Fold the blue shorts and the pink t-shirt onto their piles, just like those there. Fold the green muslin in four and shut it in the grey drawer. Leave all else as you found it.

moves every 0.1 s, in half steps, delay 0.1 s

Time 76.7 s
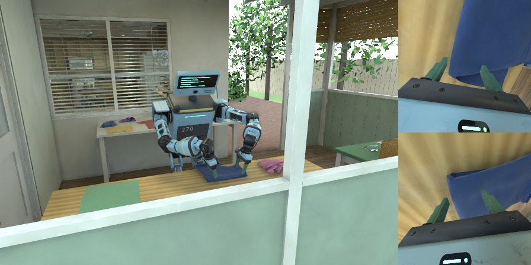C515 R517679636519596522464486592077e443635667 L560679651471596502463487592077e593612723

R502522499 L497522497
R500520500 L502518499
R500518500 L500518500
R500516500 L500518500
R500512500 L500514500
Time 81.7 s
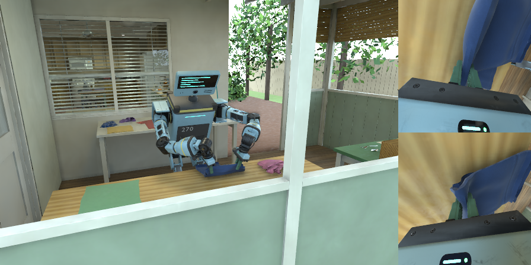C515 R514675645517595527464480591012e438636666 L556675659469595508464480591014e598608728

R495458509493500498500 L495458509493500498500e515474511
R496456511493500498500 L496456511496500498500
R495452512496500498500 L496452514496500498500
R494448515496500498500 L496448517493500498500
R493446516493500498500e484476487 L494446518493500498500
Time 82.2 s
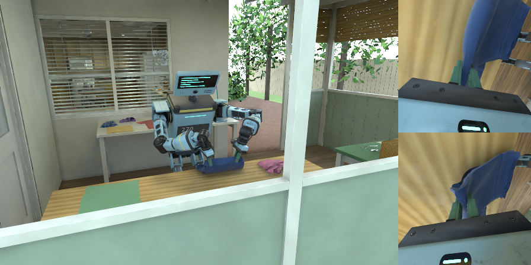C515 R513663648519596522464486592012e435634665 L555663662471596503463486592014e603601732

R491444518493500498500e478462482 L492442519496500498500
R490440519496500498500e479456484 L491440520496500498500
R491440520496498498500e482452484 L492442519495500497500
R491442520496498498500e482452484 L494442521495500497500
R491444520496500498500e481450487 L492442522496500498500
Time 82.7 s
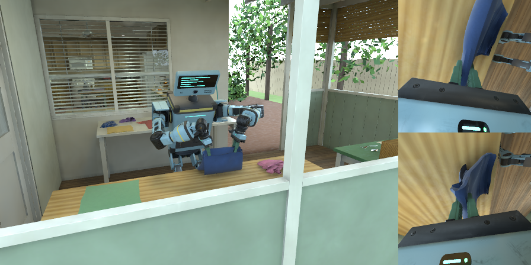C515 R511647653521596516463493593012e429622660 L553647667474596497463493593014e606593737

R492442519496500498500e483448488 L491442520496502498500
R492444519496500498500e484446490 L492446519496502498500
R491452518496500498500e486456493 L494452518496500498500
R493452516496500498500e486458496 L494452518496500498500
R494458515496500498500e492456496 L494458518497500500500
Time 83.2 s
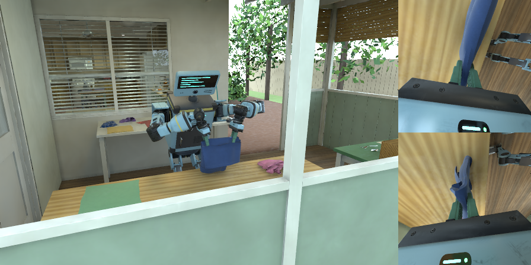C515 R509632658523597512463497593012e426609658 L551632673475597493463498593014e608586741

R495462512e493462498 L496462514497500500500
R495470509499500498500 L496470511497500500500
R495476507 L496476508
R498486504 L498488504
R498496501498500501500
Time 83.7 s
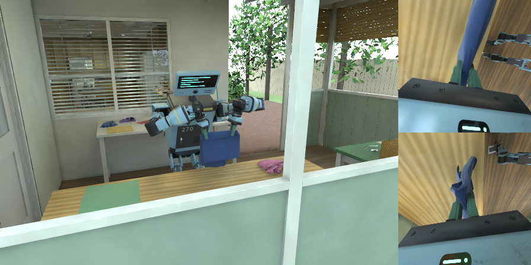C515 R508624661524596510463500593012e425603657 L550624676476597491463500593014e608583743

hold
hold
R500498500
hold
hold
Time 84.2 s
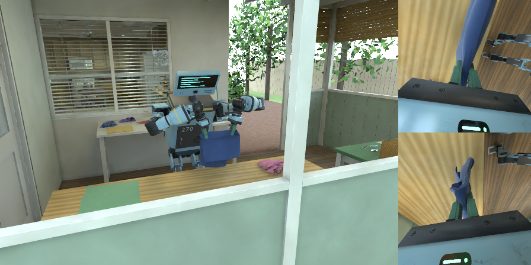C515 R508623661524597509463500593012e425602657 L550623676476597491463500593014e608583743

hold
hold
hold
hold
hold
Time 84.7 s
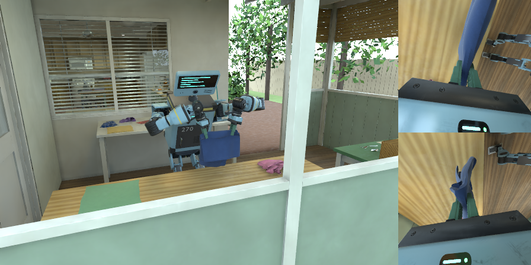C515 R508623661524597510463500593012e425602657 L550623676476597491463500593014e608583743

hold
hold
hold
hold
hold
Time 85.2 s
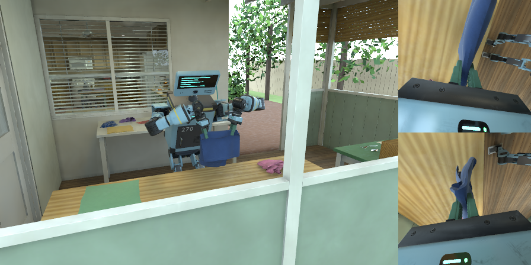C515 R508623661524597510463500593012e425602657 L550623676476597491463500593014e608583743

hold
hold
hold
hold
hold
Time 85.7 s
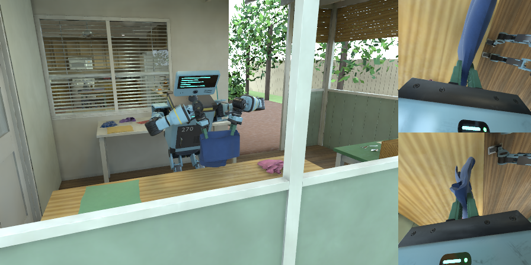C515 R508623661524597510463500593012e425602657 L550623676476597491463500593014e608583743

hold
hold
hold
hold
hold
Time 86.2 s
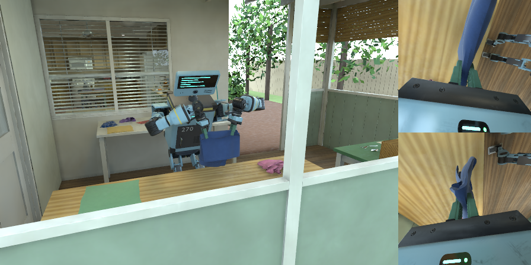C515 R508623661524597510463500593012e425602657 L550623676476597491463500593014e608583743

hold
hold
hold
hold
hold
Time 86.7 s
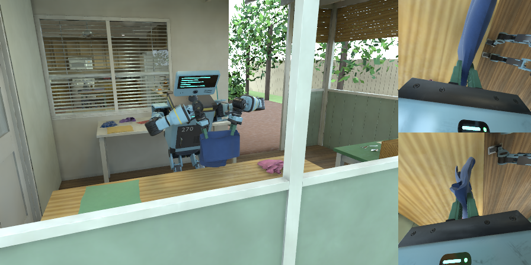C515 R508623661524597510463500593012e425602657 L550623676476597491463500593014e608583743

hold
hold
B501498500
B503495500
B504492500
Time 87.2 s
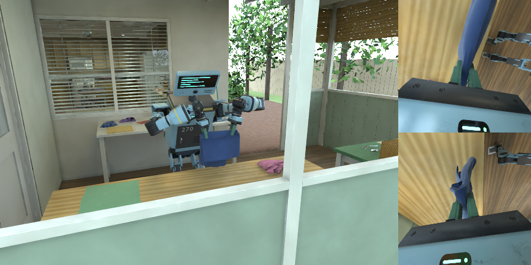C515 R507623661524597509463500593012e424602657 L549623675475596491463500593014e608583742

B505489499
B505487499
B506485499
B508483499
B509481499
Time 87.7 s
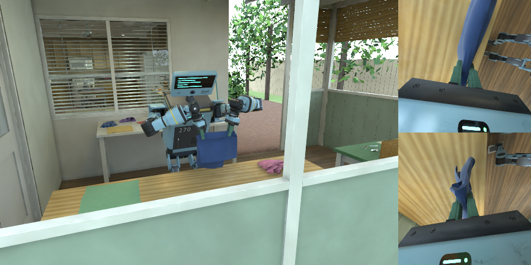C515 R501623655524597509464500593012e418602651 L543623669475596491463500593014e602583736

L502500499 B510479499
B511476499
B511474499
B512473499
B513471499
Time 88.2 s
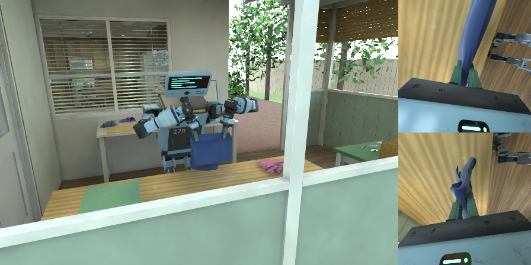C515 R490623644524597509464500593012e407602641 L532623659475596491464500593014e591583725

B514469499
B514468498
B515467498
B516465498
B516464499
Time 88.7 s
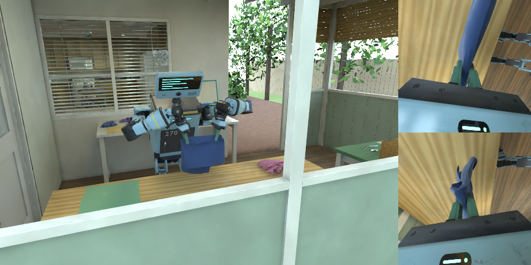C515 R475623630524597509465500594012e392602627 L517623644475596491464500593014e577583710

B517463499
B517462498
B517461498
B517461498
B517461498
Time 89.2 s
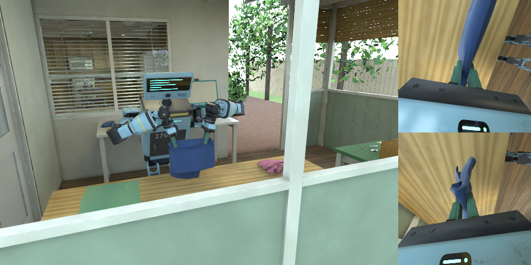C515 R458623614524597509465500594012e375602611 L500623627475597491465500594014e560583693

B518460498
B518460498
B518461498
B517462498
B517461498
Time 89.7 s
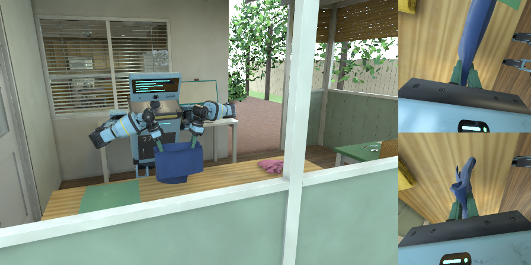C515 R440623597524597509466500594012e357602595 L482623610475597491466500594014e542583676

B517462499
B517463499
B516464498
B516465498
L500498500499500498500 B515467498
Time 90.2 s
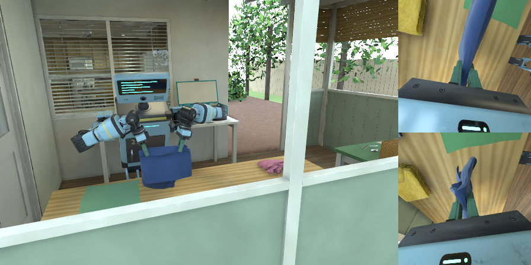C515 R423623581524597509466500594012e340602580 L465623594475597492466500594014e526583659

B514468498
B514469499
B513471499
L501500502 B512473499
B512474499
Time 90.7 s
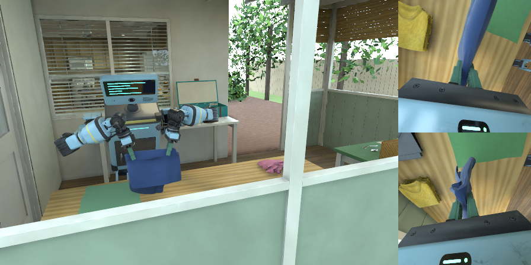C515 R409623568524597509467500594012e326602568 L451623581476597491467500594014e512583646

B511476499
B509478499
B508480499
B508483499
B507486499
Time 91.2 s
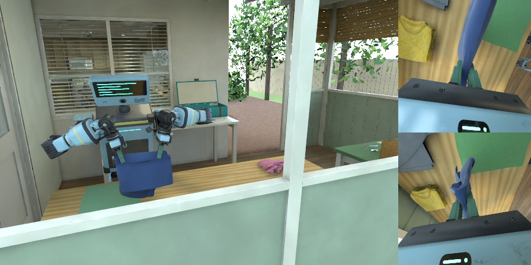C515 R399623560524597509467500594012e316602559 L441623572476597491467500594014e503583637

B506488499
B505490500
B503492500
B502494500
hold
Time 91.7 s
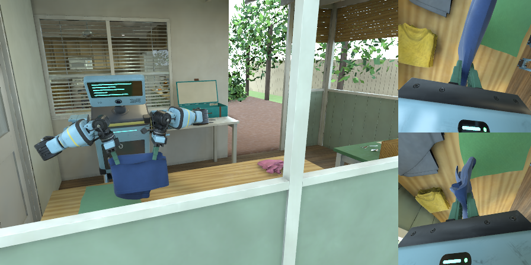C515 R394623556524597509467500595012e311602555 L437623568476597491467500595014e499583633

hold
B500499500
B501498500
B502497499
B502497499
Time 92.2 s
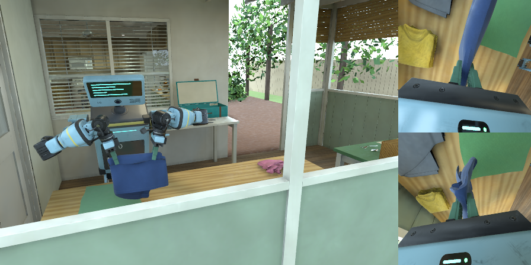C515 R394623555524597508467500595012e311602555 L436623568476597491467500595014e498583632

B502496500
B502495500
B502494500
B503494500
B503493500
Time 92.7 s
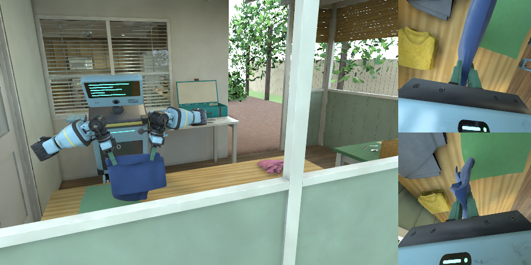C515 R391623553524597508468500595012e308602553 L434623566476597491467500595014e496583630

B503493499
B503492499
B504491500
B504491500
R499500498 B504491500
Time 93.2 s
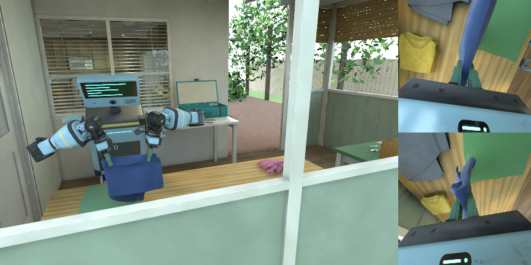C515 R387623550524597508468500595012e305602549 L430623562476597491468500595014e492583627

B504491499
B505491499
B505491500
B504490500
B504490499
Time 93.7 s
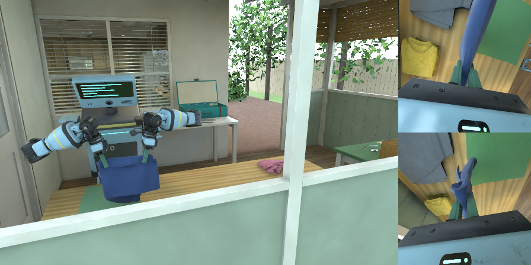C515 R383624545524597508468500595012e300602546 L426624558476597492468500595014e488583622

B504490499
B504491500
B504491500
B504491500
B504492499
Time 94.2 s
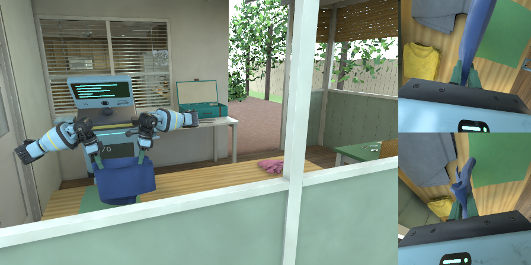C515 R379623542524597508468500595012e296602542 L421623554476597492468500595014e483583618

B504492499
B503493500
B503494500
B503494500
B502494500
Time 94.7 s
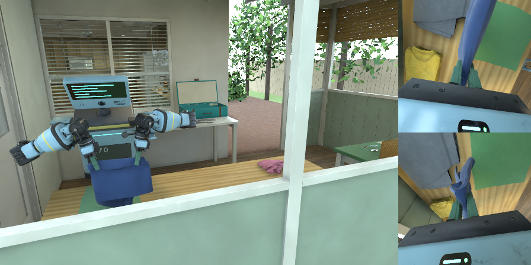C515 R376623539524597508468500595012e292602539 L418623551476597492468500595014e480583615

B502495500
B502496499
B501497500
hold
B501499500
